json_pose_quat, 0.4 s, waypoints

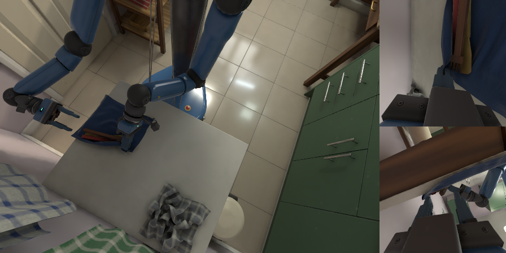R 593 -182 803, -6 98 -19, -98 -2 19, 50. L 576 70 826, 71 0 -71, -71 0 -71, 3. Base. Camera 606 305 1521, -30 -6 -95, -44 89 8
{"right": {"position": [0.593, -0.182, 0.803], "rotation": [0.389, -0.507, 0.583, 0.503], "gripper": 0.050}, "left": {"position": [0.576, 0.070, 0.826], "rotation": [0.273, -0.653, 0.653, -0.270], "gripper": 0.003}, "base": [0.000, 0.000, 0.000]}

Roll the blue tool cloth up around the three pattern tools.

{"right": {"position": [0.602, -0.151, 0.823], "rotation": [0.354, -0.606, 0.560, 0.440], "gripper": 0.047}, "left": {"position": [0.578, 0.071, 0.828], "rotation": [0.271, -0.650, 0.656, -0.271], "gripper": 0.000}}
